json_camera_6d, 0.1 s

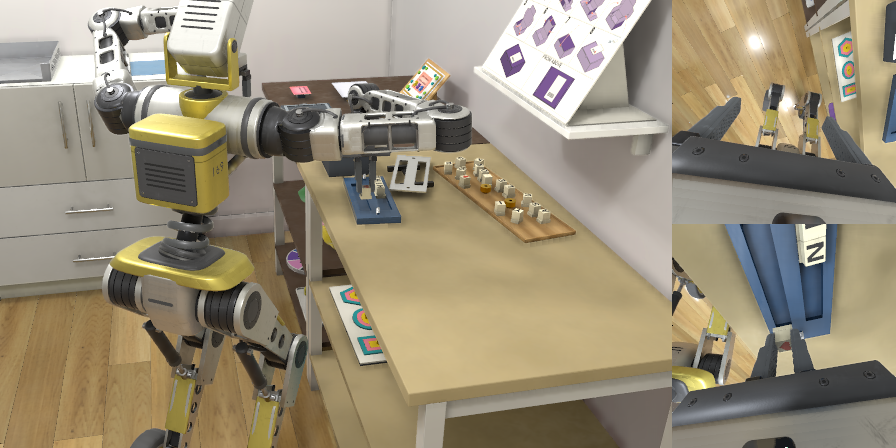R 69 -86 1816, 2 98 19, 99 -5 12, 19. L -278 -309 1942, -1 90 44, 93 17 -32, 110. Base. Camera 792, 1 -90 -44
{"right": {"position": [0.069, -0.086, 1.816], "rotation": [-0.123, -0.191, 0.974, 0.992, -0.045, 0.117], "gripper": 0.019}, "left": {"position": [-0.278, -0.309, 1.942], "rotation": [0.362, -0.408, 0.838, 0.932, 0.168, -0.321], "gripper": 0.110}, "base": [0.000, 0.000, 0.000]}

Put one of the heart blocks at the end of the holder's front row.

{"right": {"position": [0.069, -0.083, 1.817], "rotation": [-0.121, -0.191, 0.974, 0.992, -0.045, 0.115], "gripper": 0.010}, "left": {"position": [-0.279, -0.309, 1.942], "rotation": [0.362, -0.408, 0.838, 0.932, 0.167, -0.321], "gripper": 0.110}, "base": [0.000, 0.000, 0.000]}
